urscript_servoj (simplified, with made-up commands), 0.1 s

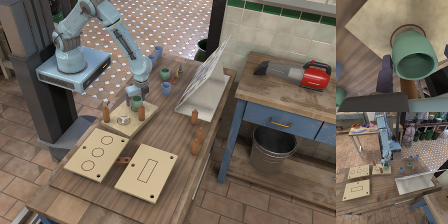R joints 24 40 15 109 -28 38 29, 539 -108 89, 1 0 -100, -58 -81 -1, 71. Torso joints 515. Base. Camera 1036 -1125 1049, -24 69 -68, 93 37 4
servoj([0.4182, 0.7016, 0.2687, 1.9019, -0.4831, 0.6639, 0.5073])
rq_move(2)
set_torso([0.515])
set_base([0.000, 0.000, 0.0000])

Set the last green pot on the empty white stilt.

servoj([0.4177, 0.6468, 0.2811, 1.8842, -0.4685, 0.7458, 0.4880])
rq_move(1)
